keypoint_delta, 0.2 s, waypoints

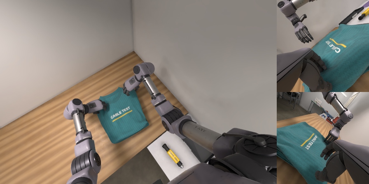R -45 788 307, -5 100 -3, -88 -5 -48, 44, tips 15 18 124, 23 76 125, 5 77 125, -13 77 122, -34 77 109. L -256 856 194, 13 99 7, -87 15 -47, 37, tips 15 -8 125, 21 -58 126, 5 -61 126, -12 -61 121, -31 -59 109. Base. Camera 1736, 0 93 36, 100 0 0

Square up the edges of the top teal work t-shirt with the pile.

R501500500496500498504500502t500500500i500500500m500500500r500500500l500500500 L505502502516498508488502492t500495500i499506500m500506500r500504500l501505500 B500500500
